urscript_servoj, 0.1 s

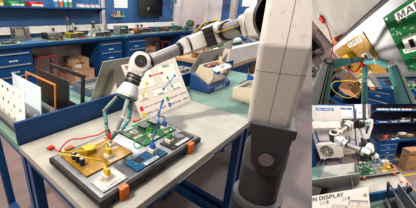R joints 71 52 -95 96 -80 45 23, 512 -66 939, 10 54 -84, -97 -13 -20, 10, tips 0 -16 198, 3 2 196, -12 10 199. Torso joints 481. Base. Camera 36 580 1377, 39 -84 -37, -90 -43 2
servoj([1.2350, 0.9139, -1.6614, 1.6770, -1.4047, 0.7839, 0.3931])
rq_move(240)
set_thumb([0.000, -0.016, 0.198])
set_index([0.003, 0.002, 0.196])
set_middle([-0.012, 0.010, 0.199])
set_torso([0.481])
set_base([0.000, 0.000, 0.0000])

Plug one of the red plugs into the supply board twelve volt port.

servoj([1.2223, 0.9140, -1.6603, 1.6714, -1.4056, 0.7688, 0.3798])
rq_move(242)
set_thumb([-0.001, 0.008, 0.189])
set_index([0.000, 0.001, 0.195])
set_middle([0.013, -0.020, 0.182])
